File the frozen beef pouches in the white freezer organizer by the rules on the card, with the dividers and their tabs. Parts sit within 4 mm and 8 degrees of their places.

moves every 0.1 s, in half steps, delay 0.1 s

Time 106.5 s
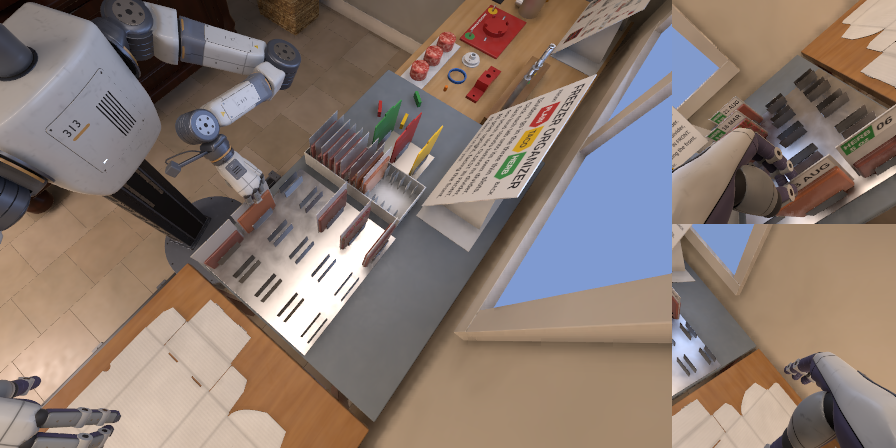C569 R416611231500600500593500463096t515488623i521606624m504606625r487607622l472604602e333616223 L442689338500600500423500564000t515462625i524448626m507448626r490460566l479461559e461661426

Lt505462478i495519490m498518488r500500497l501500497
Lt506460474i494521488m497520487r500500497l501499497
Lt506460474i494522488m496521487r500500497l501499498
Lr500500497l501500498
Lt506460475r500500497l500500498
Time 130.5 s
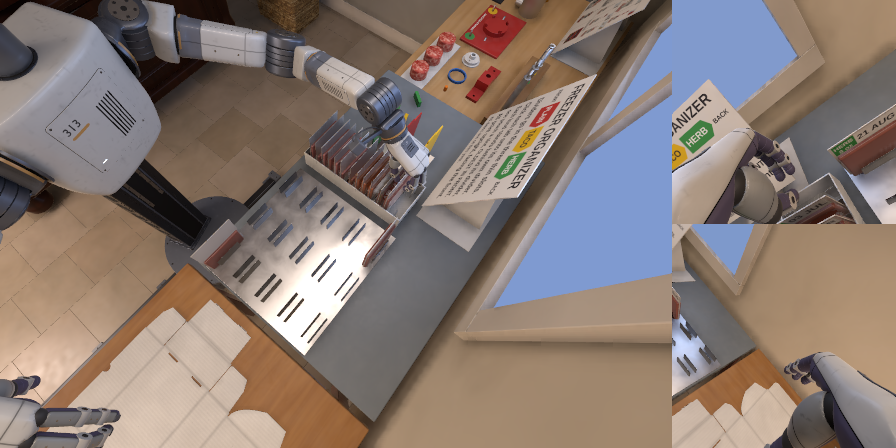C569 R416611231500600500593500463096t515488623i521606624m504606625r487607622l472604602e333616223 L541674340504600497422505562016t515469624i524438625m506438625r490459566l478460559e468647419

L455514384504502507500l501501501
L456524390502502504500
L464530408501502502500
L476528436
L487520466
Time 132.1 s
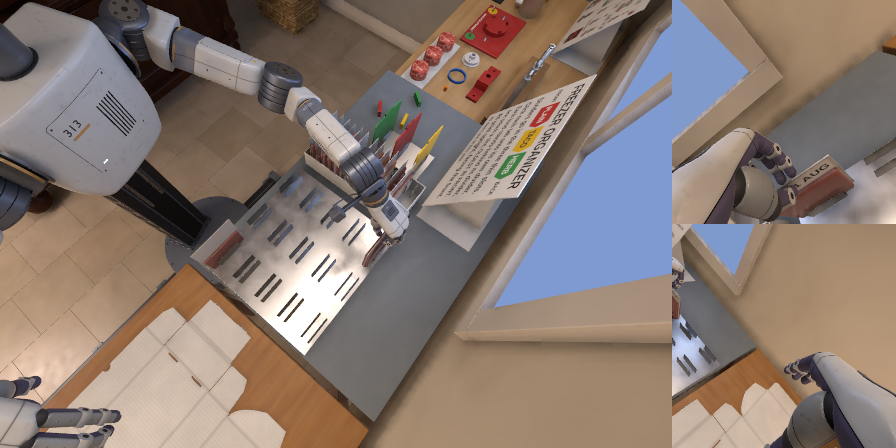C569 R417611231500600500593500463096t515488623i521606624m504606625r487607622l472604602e333616223 L531689312500600500423500563006t515464624i524443625m506443625r490460566l479461560e465651395

Lt500496500i500505500m500504500
Lm500504500
Lt500493497i499504498m500503498r500500499
Lt503476489i496512494m499510494r500500497l500500498
Lt505462478i494519490m498516489
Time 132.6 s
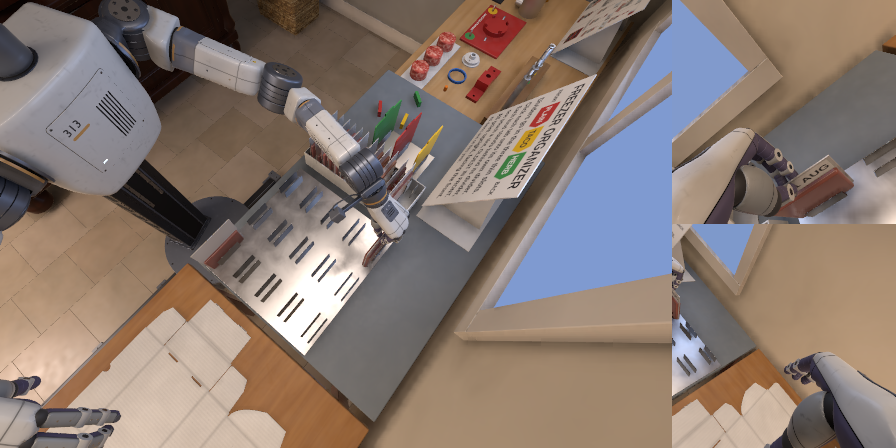C569 R416611231500600500593500463096t515488623i521606624m504606625r487607622l472604602e333616223 L531689312500600500423500563000t515462624i524448626m506448625r490460566l479461560e465651395

Lt506459474i494521488m498519487r500500497l501500497
Lm498519488r500500497
Li493521489r500500497l501499497
Lr500500497
Lr500500497l500500498
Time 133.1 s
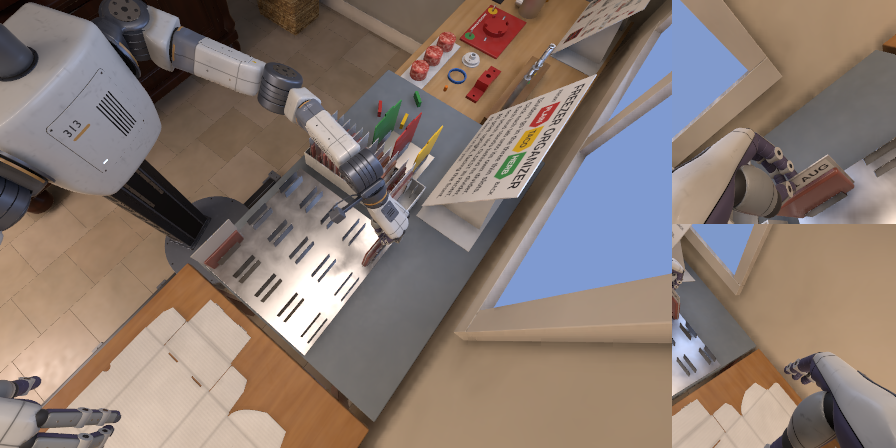C569 R417611231500600500593500463096t515488623i521606624m504606625r487607622l472604602e333616223 L531689312500600500423500563000t515459623i524449625m506449624r490460561l479460555e465651395

L499496503r500499497l500500498
hold
hold
Li493522488r499499499l500499499
hold
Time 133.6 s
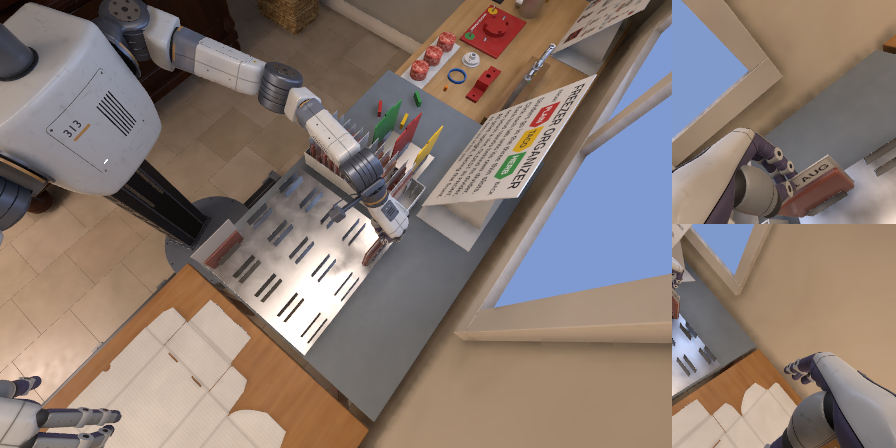C569 R417611231500600500593500463096t515488623i521606624m504606625r487607622l472604602e333616223 L531689312500600499423500563000t515459623i524449625m506449624r490459558l479460553e465651396

hold
L499496498r500499499l500499499
L500492500
L500478500499500498500
L499458503498500496500
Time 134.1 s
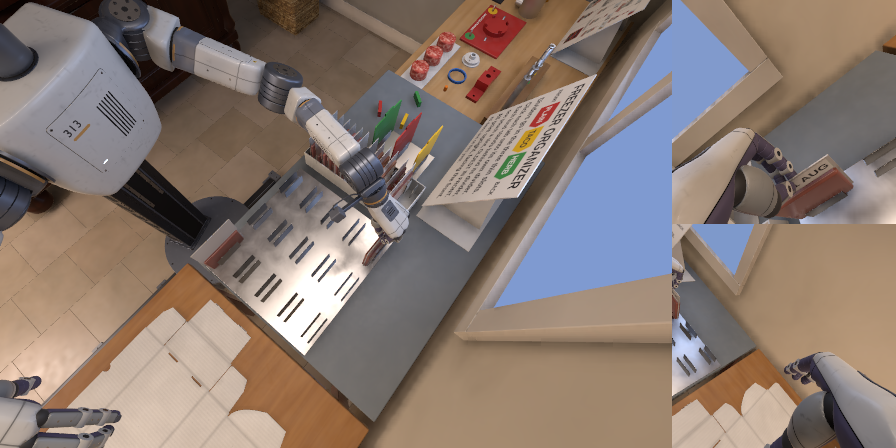C569 R417611231500600500593500463096t515488623i521606624m504606625r487607622l472604602e333616223 L531689312500600499423500563000t515459623i524449625m506449624r490458556l478458551e465651395

L499428503497500495500e510470515
L503404510495500494500e514460522
L518408535493498495500
L535430563492498497500
L550460587492500502500
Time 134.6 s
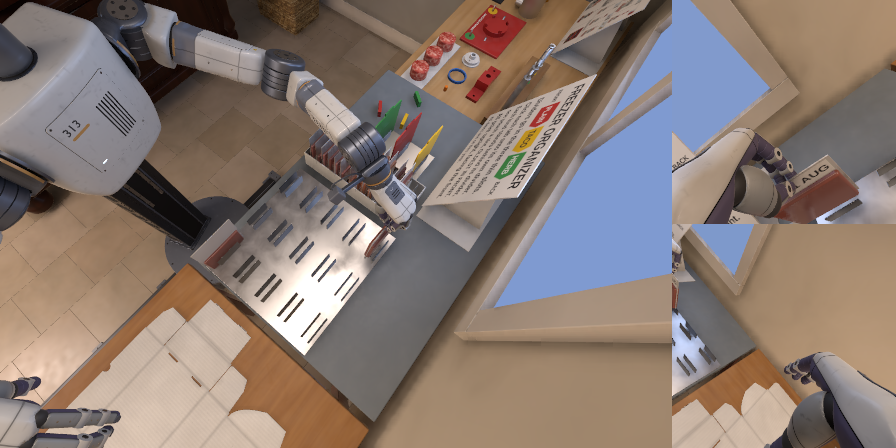C569 R416611231500600500593500463096t515488623i521606624m504606625r487607622l472604602e333616223 L533671316504600495422506563000t515459623i523449625m506449624r490458556l478458551e468645400

L556480595493500504500
L559492600494500505500
L558496598494500505500
L555494593494500505500
L550496582496500505500
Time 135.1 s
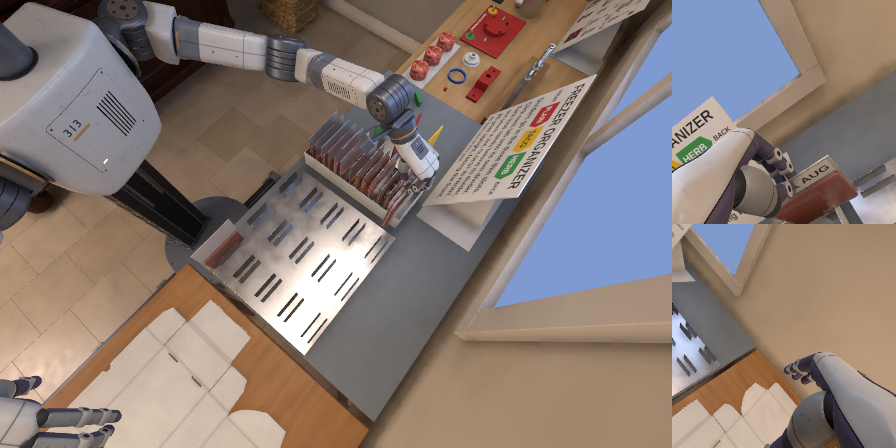C569 R417611231500600500593500463096t515488623i521606624m504606625r487607622l472604602e333616223 L546667338501599490422507562000t515459623i523449625m506449624r490458556l478458551e469643412

L537494562496500502500
L523496540
L510496520
Lt507461476r500499499
hold
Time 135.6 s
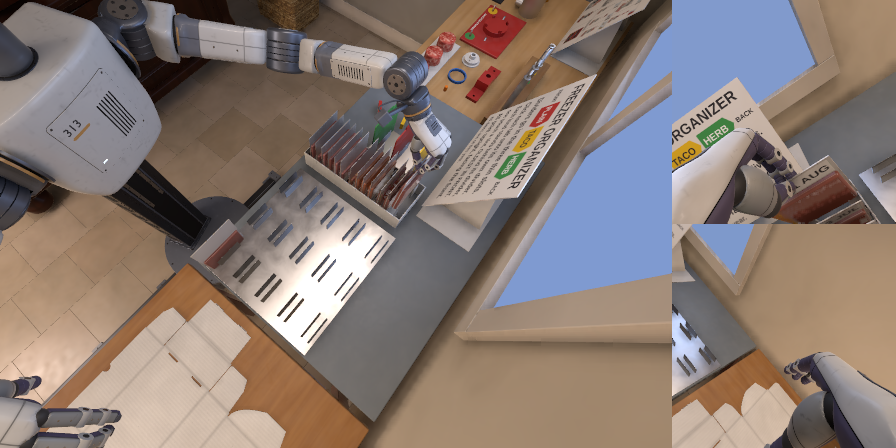C569 R417611231500600500593500463096t515488623i521606624m504606625r487607622l472604602e333616223 L553667350500599488422507562000t515459623i523449625m506449624r490458556l478458551e469642416

hold
hold
L500498500498500501500
L498500501
L496508505496496502500
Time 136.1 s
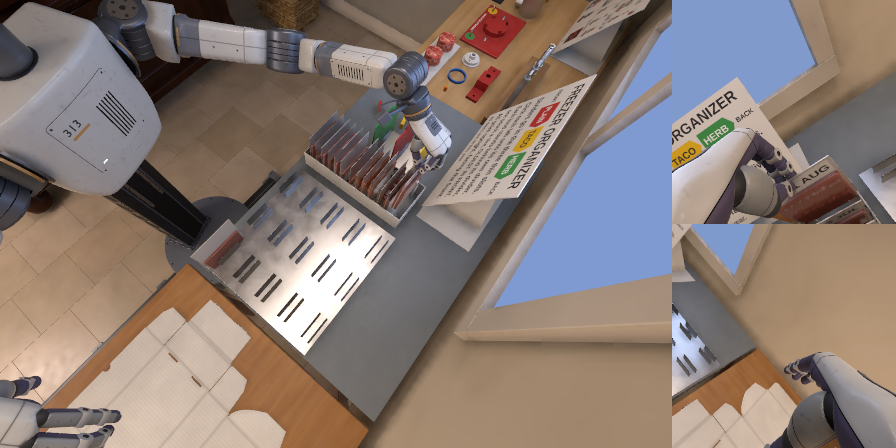C569 R417611231500600500593500463096t515488623i521606624m504606625r487607622l472604602e333616223 L553667350499599487422508562000t515459623i523449625m506449624r490457556l478458551e469642416

L492518511496494500500
L496526513
L502528512
L507528510e497504508
L506528508e498506505
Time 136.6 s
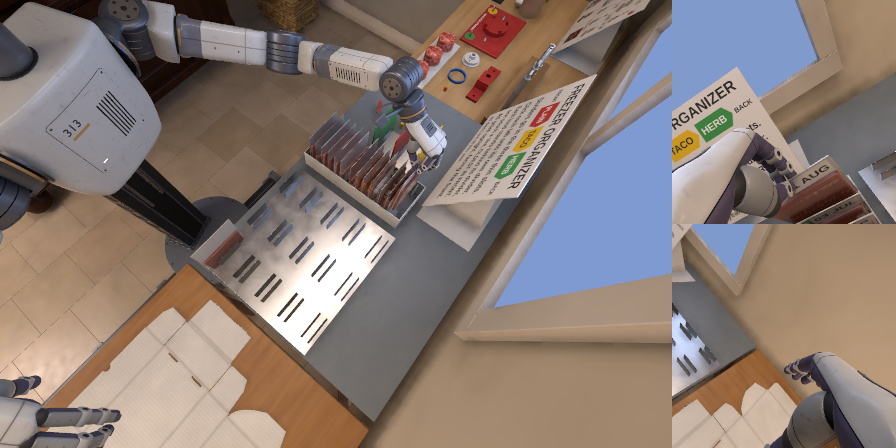C569 R417611231500600500593500463096t515488623i521606624m504606625r487607622l472604602e333616223 L552672352500599485421509560000t515459623i523449625m506449624r490457556l478458551e468646419

L505526506e497506504
L503526505
L501516502501500497500
hold
hold
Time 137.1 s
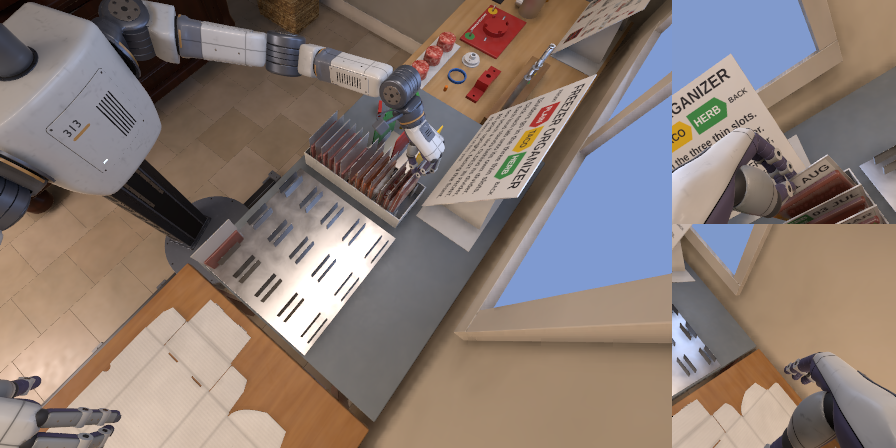C569 R417611231500600500593500463096t515488623i521606624m504606625r487607622l472604602e333616223 L553678353500599485421509560000t515459623i523449625m506449624r490457556l478458551e467647420

hold
L491516491508500494500
L485534483515500485500
L480550479517500485500
L485546483510500488500
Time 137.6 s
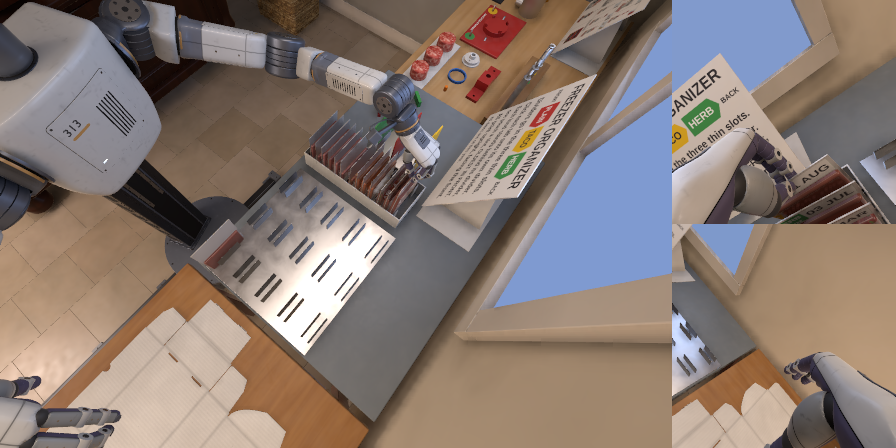C569 R417611231500600500593500463096t515488623i521606624m504606625r487607622l472604602e333616223 L552682351506599491421510561000t515459623i523449625m506448624r490457556l478458551e467649421

L491538491506500495500
L498526496t505470484i495517491m499515491
L501512497t501489496i498506497m500505497
L503504496t500501500i499499500m500499500
L501498497t500503500i500497500m500497500
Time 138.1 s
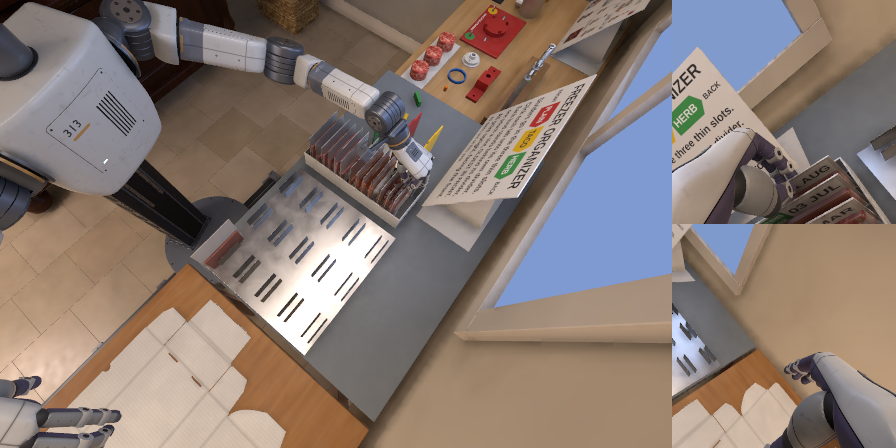C569 R417611231500600500593500463096t515488623i521606624m504606625r487607622l472604602e333616223 L551689350510599495421511561000t515460623i524448625m506448625r490457556l478458551e465653421

Lt500504500i500495500m500496500
Lt500508500i501490500m500491500r500500503l501502502
Li500492500m500493500r500501504l501503503
Lr500502507l500502505
Lt500501501r500501504
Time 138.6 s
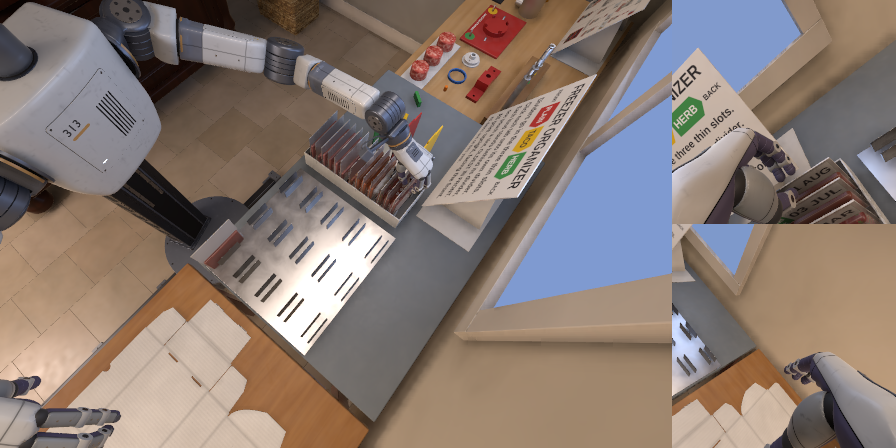C569 R416611231500600500593500463096t515488623i521606624m504606625r487607622l472604602e333616223 L551689349510599495421511561015t515468623i524439625m506439625r490458559l479461554e466653420

Lm500500501r500500504l500500502
L500502500r500500502l501500502
Lr500500502
Lr500500502l501500502
Ll500500502
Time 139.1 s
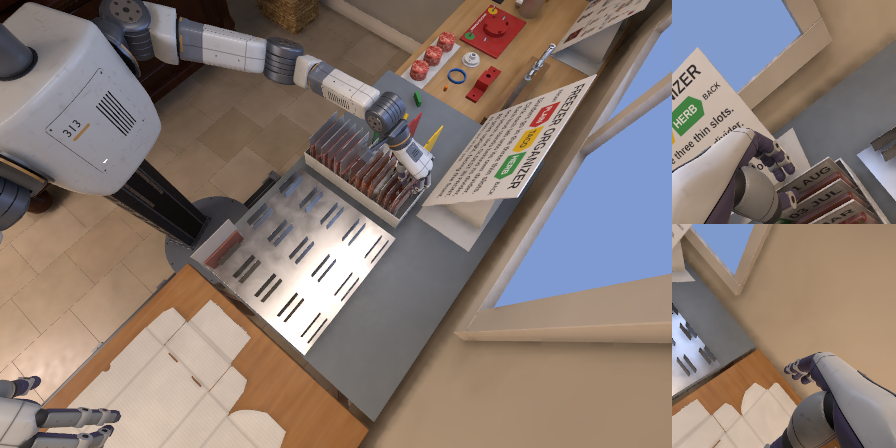C569 R416611231500600500593500463096t515488623i521606624m504606625r487607622l472604602e333616223 L551689349510599495421511561016t515469624i524438625m506438626r490459565l479461558e466653420

Lr500501501
hold
L500490500
L500470500
L489444497
L469422492
L439428482
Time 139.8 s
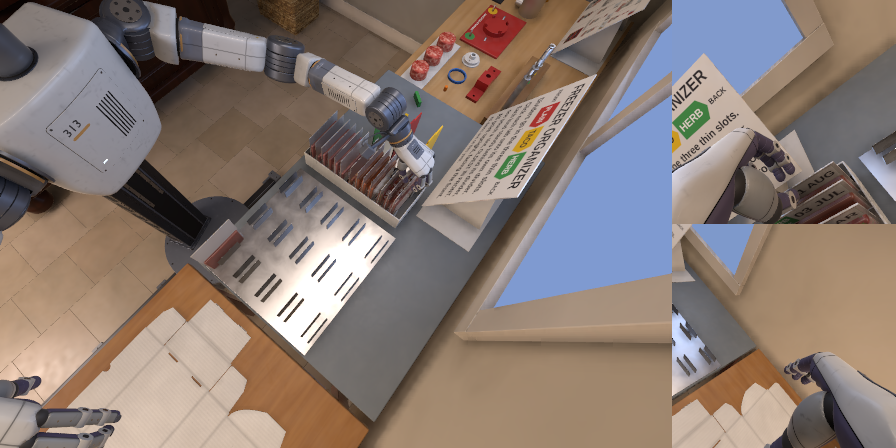C569 R417611231500600500593500463096t515488623i521606624m504606625r487607622l472604602e333616223 L550684349510599495421511561016t515469624i524438625m506438626r490460566l479461560e466652421

L409454473501500502500
L389486468502500504500e491512534
L380500465503500505500
L380502465
L380502463500502504500
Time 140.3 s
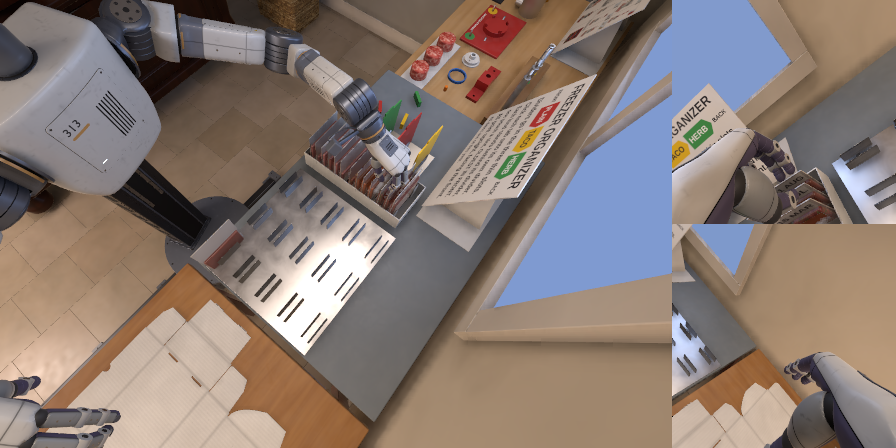C569 R416611231500600500593500463096t515488623i521606624m504606625r487607622l472604602e333616223 L530675343509600496421510561016t515469624i524438625m506438626r490460566l479461560e465652428

L380502463500502504500
L380502463503502505500
L380502465
L380502463503502505500e501510479
L380500465
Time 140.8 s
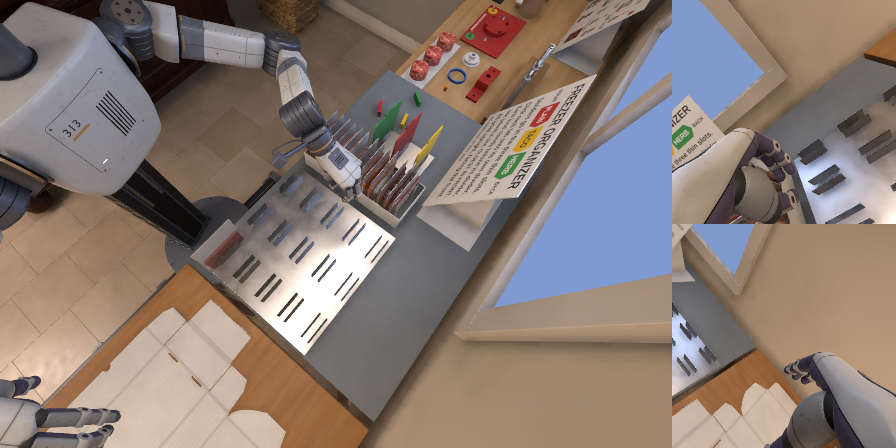C569 R416611231500600500593500463096t515488623i521606624m504606625r487607622l472604602e333616223 L501675335507600497422507562016t515469624i524438625m506438626r490460566l479461560e463657428

L380500465503502505500
L380500465
L382500464
L382500464502500504500
L380500463503500505500
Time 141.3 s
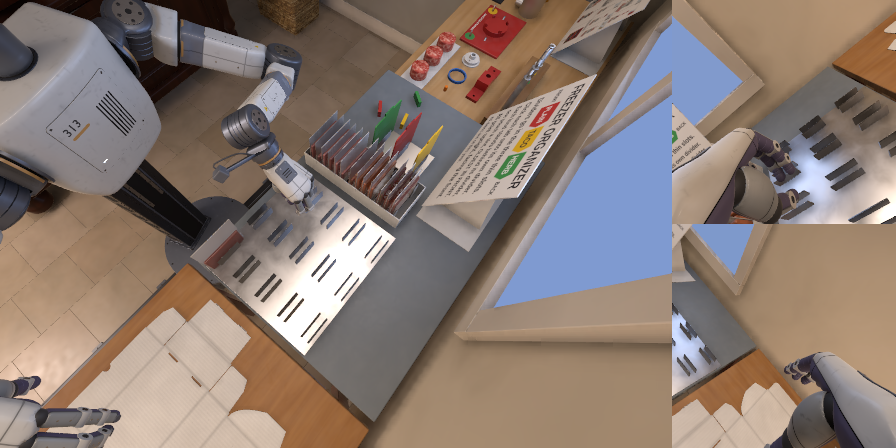C569 R416611231500600500593500463096t515488623i521606624m504606625r487607622l472604602e333616223 L473675327504600498422505562016t515469624i524438625m506438626r490460566l479461560e463660419

L380500463503502505500e497504420
L380500463e506478420
L382500464502502504500e513450421
L380504465e514434414
L386510467e508428410
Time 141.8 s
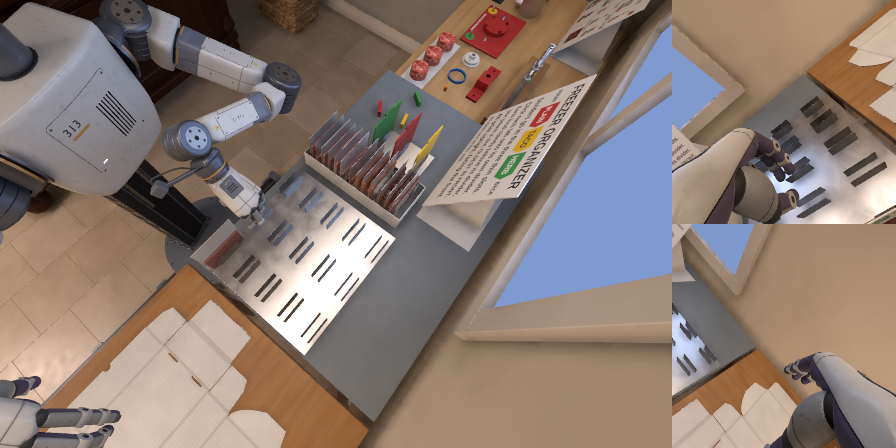C569 R416611231500600500593500463096t515488623i521606624m504606625r487607622l472604602e333616223 L444675318501600499422502563016t515469624i524438625m506438626r490460566l479461560e464658401

L391522469e498430409
L415526475501500502500e496438428
L439524482e495448446
L469514492e496466471
L485506497501500502500e500482487
